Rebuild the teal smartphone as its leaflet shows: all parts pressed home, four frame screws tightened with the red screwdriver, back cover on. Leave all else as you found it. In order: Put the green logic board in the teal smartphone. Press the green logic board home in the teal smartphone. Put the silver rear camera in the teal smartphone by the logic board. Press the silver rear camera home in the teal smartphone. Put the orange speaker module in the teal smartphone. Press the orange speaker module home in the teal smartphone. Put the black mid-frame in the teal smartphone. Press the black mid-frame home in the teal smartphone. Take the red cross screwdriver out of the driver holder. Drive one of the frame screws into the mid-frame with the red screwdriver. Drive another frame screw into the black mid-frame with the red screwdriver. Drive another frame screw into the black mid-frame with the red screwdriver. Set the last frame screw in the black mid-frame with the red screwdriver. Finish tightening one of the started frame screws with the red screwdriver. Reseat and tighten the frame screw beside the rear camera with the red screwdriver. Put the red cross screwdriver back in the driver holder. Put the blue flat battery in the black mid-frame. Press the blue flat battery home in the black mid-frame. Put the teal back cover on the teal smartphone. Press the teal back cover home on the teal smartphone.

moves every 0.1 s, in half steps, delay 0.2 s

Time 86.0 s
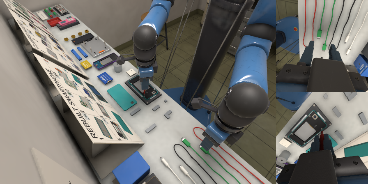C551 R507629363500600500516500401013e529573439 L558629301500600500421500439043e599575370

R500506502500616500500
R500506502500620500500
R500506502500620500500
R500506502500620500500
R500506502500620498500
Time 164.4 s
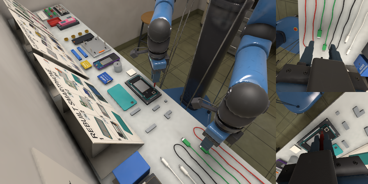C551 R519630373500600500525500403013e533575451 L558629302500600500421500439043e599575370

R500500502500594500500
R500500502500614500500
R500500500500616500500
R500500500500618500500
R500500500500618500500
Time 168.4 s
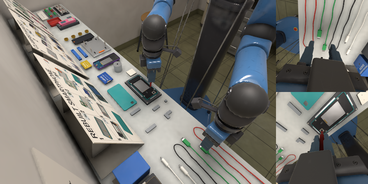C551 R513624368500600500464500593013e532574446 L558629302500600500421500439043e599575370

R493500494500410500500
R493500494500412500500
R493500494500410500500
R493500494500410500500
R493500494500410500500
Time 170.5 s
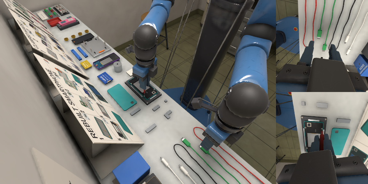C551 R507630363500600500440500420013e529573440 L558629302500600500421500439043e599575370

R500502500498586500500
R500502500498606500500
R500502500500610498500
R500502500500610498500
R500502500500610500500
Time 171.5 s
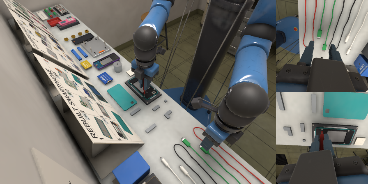C551 R507630363500600500434499575013e529573440 L558629302500600500421500439043e599575370

R500502500500610500500
R500502500500610500500
R502502500498602500500
R502494500498564500500
R500486500
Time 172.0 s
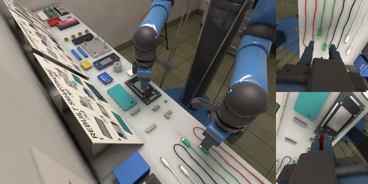C551 R507630363500600500535500594013e529573440 L558629302500600500421500439043e599575370

R500488500500504500500
hold
R500498500
hold
R500500500500492500500
R500504500500450500500
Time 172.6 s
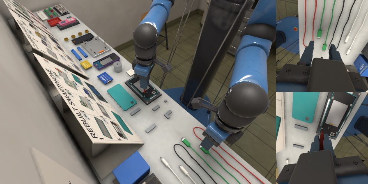C551 R507628363500600500539500592013e529573440 L558629302500600500421500439043e599575370

R500508500500406500500
R502506500500388500500
R502502500500384500500
R500500500500382500500
R500500502502382500500
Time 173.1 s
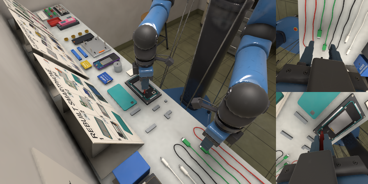C551 R507629363500600499459500591013e529573440 L558629302500600500421500439043e599575370

R500498500500382500500
R500500500500392500500
R500504500500434500500
R500506500500484500500
R500504500500542500500
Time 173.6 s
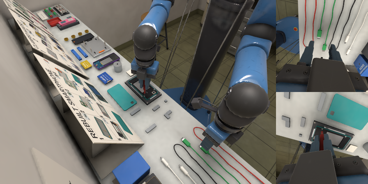C551 R507630363500600500402500519013e529573440 L558629302500600500421500439043e599575370

R500502500500586500500
R500502500500604500500
R500502500500608500500
R500502500500610500500
R500502500500610500500
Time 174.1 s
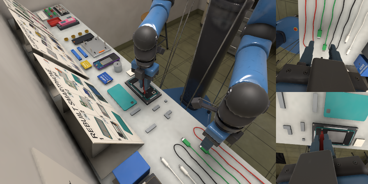C551 R507630363500600500431500572013e529573440 L558629302500600500421500439043e599575370

R500502502500610500500
R500502502500610500500
R500502500500610500500
R500502500500608500500
R502502500500608500500
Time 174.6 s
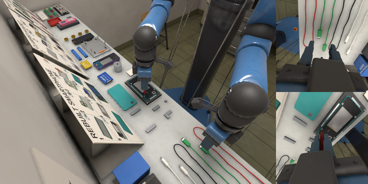C551 R507630363500600500527500596013e529573440 L558629302500600500421500439043e599575370

R502502500500610500500
R500502500500610500500
R500502500500602500500
R500494500500564500500
R500486500
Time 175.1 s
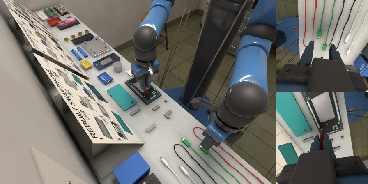C551 R507630363500600500596500527013e529573439 L558629302500600500421500439043e599575370

R500488500
hold
hold
R500504500500454500500
R500508500500406500500
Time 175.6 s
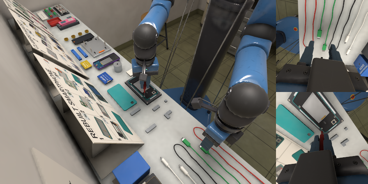C551 R507628363500600500600500509013e529573439 L558629302500600500421500439043e599575370

R500506500498390500500
R500502500498390500500
R500498500500392500500
R502498500500392500500
R502500500500390500500
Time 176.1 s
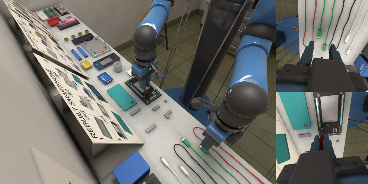C551 R507629363500600500557500582013e529573440 L558629302500600500421500439043e599575370

R500500500500390500500
R500498500500390500500
R500498500500390500500
R500500502500390500500
R500500502500390500500
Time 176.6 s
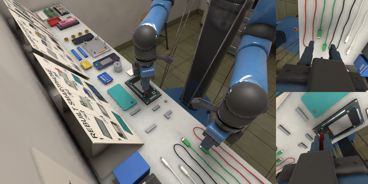C551 R507629363500600500457500590013e529573440 L558629302500600500421500439043e599575370

R500500500500390500500
R500500500500390500500
R500498500500390502500
R500500500500398502500
R500504500500436500500
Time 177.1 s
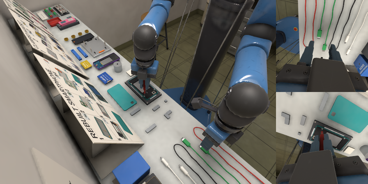C551 R507629363501600500400501508013e529573440 L558629302500600500421500439043e599575370

R500508500500486500500
R500504500500544500500
R500502500500590500500
R500502500500610500500
R500502500500616500500
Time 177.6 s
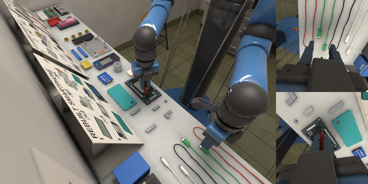C551 R507630363500600500400500493013e529573440 L558629302500600500421500439043e599575370

R500502500500616500500
R500502500500614500500
R502502502500614500500
R502502502500614500500
R500502500500614500500
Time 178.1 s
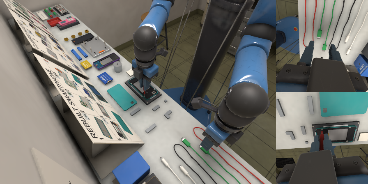C551 R507630363500600500456500590013e529573440 L558629302500600500421500439043e599575370

R500502500500612500500
R500502500500612500500
R500500500498606500500
R500494500498566500500
R500486502500524500500
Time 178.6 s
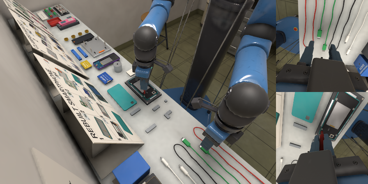C551 R507630363500600500556500583013e529573440 L558629302500600500421500439043e599575370

R500486500
hold
R502500500500498500500
hold
R500498502 L497500503500502500465
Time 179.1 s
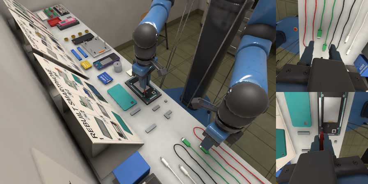C551 R507628363500600500565500576013e529573440 L558629302500600500421500439043e599575370

R492486508500496500500 L490502518500516500500
R484476519500490500500 L479504538500532500500
R467472540500476500500 L469508559500554500500
R452476559500460500500 L460510571500574500500
R442480569500448500500 L459510575500586500500
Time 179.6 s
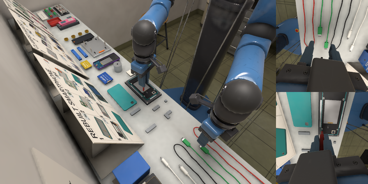C551 R504625366500600500559500581013e529573443 L555629307500600500411500454029e601575373

R439482572502438500500 L459510573500590502500
R439482572502432500500 L463510567502588502500
R439482572502432500500 L463508564502588500500
R439484572502434502500 L464508562500590500500
R440484569502438502500 L464508560500590500500
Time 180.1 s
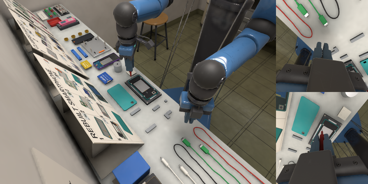C551 R488619385501600499508501600013e531575452 L544632327500600500406500533007e606575377

R447486562502450500500 L466508560502588500500
R456488552502462500500 L466508560502588500500
R467492538502474500500 L466508560502590500500
R478494524500486500500 L464508560502588500500
R487496512500494502500 L464508562502588500500
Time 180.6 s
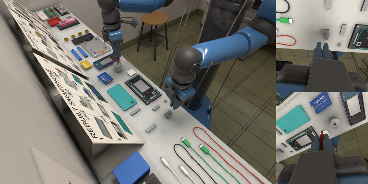C551 R474615403501600500460500592013e531575455 L533635346500600500472500596007e607575376

L463510566502590502500
L462510571502590502500
L459510573500586500500
L460514571500576500500
L463518564502562500500
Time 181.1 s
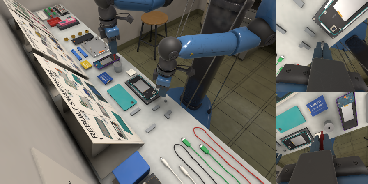C551 R472615405500600500457500590013e531575455 L524637363500600500547500588007e602575373

L474522543502540500500
L487520522502518500500
L496512509
hold
L500500500
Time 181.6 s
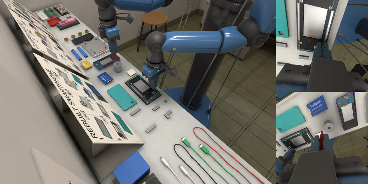C551 R472615405500600500457500590013e531575455 L517643375500600500579500562007e596575374

hold
hold
L500506498
L500514498498500500500
L500514498
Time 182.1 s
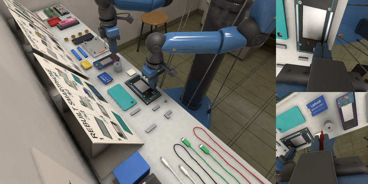C551 R472615405500600500457500590013e531575455 L517643375500600500578500562007e596575374

L500510500
hold
L500502500
hold
hold
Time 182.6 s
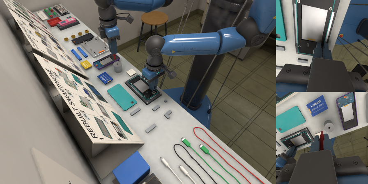C551 R472615405500600500457500590013e531575455 L517646375500600500578500562007e596575374

L502500500
hold
hold
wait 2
L502500500500502500494
hold
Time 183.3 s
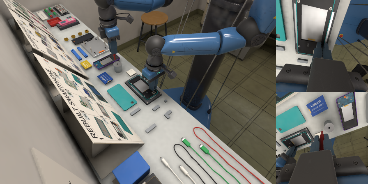C551 R472615405500600500457500590013e531575455 L517646375500600500578500562006e596575374

L500500500
hold
hold
hold
hold
